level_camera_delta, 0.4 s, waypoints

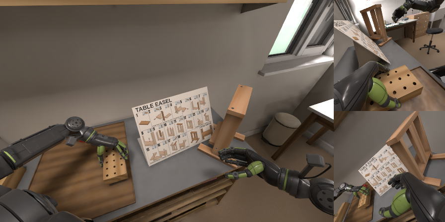R 192 414 226, -95 30 4, 10 19 98, 70, tips 15 5 125, 21 89 126, 4 90 126, -12 90 122, -28 91 108. L -235 561 320, 20 90 -39, -95 7 -31, 85, tips 15 4 124, 21 -98 126, 3 -95 126, -12 -95 121, -27 -100 104. Base. Head 22 40. Camera 637, 0 64 77, 100 0 0

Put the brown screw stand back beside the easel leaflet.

R500500500500500500501t500499500i500500500m500500500r500500500l500500500 L473474532500472500485t502453496i499519502m502513499r501505500l499499500 B500500500
